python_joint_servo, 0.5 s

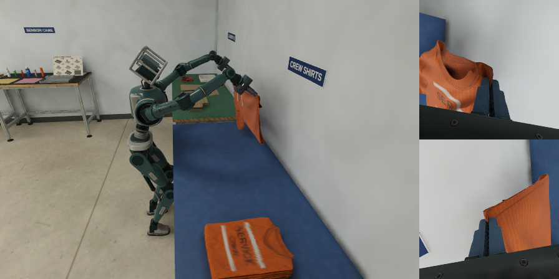R joints 120 36 -94 59 -98 65 -65, 699 -300 1309, 80 0 -59, -59 -1 -80, 3. L joints 120 39 -93 59 -98 65 -68, 695 326 1312, 81 0 -59, 59 -1 81, 4. Torso joints 403. Base. Camera 236 -1674 1756, 12 87 -47, 99 -13 1
right.servo_j([2.091, 0.636, -1.643, 1.035, -1.710, 1.132, -1.141])
right.gripper.move(0.003)
left.servo_j([2.089, 0.685, -1.625, 1.035, -1.702, 1.128, -1.191])
left.gripper.move(0.004)
torso.move(0.403)
base.move(0.000, 0.000, 0.000)

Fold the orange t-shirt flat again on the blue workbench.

right.servo_j([2.169, 0.829, -1.690, 1.396, -1.597, 1.381, -1.010])
right.gripper.move(0.001)
left.servo_j([2.160, 0.882, -1.665, 1.398, -1.604, 1.388, -1.054])
left.gripper.move(0.001)
